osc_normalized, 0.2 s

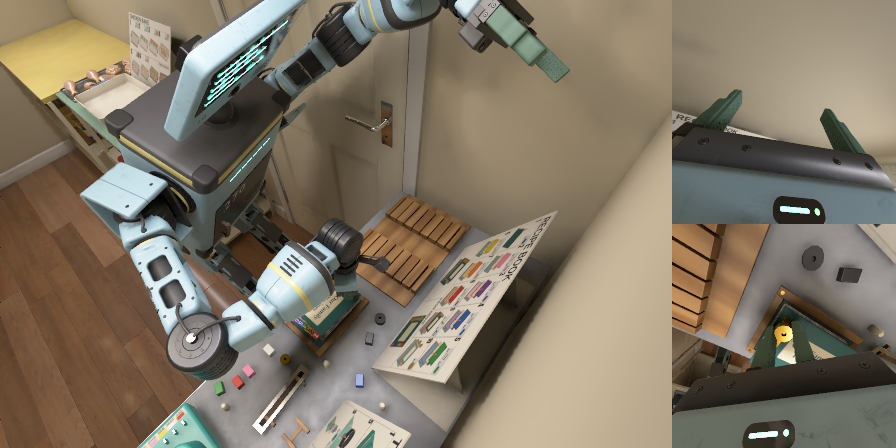R 479 -133 61, -1 0 -100, 47 -88 -1, 22. L 734 3 587, 77 -54 -34, -32 -78 54, 110. Base. Camera 711 -472 811, -36 53 -77, 89 44 -12

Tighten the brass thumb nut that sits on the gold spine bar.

[0.003, 0.000, -0.001, -0.002, 0.003, -0.667, 0.99, 0.000, 0.000, 0.000, 0.000, 0.000, 0.000, -1.00, 0.000, 0.000, 0.000]
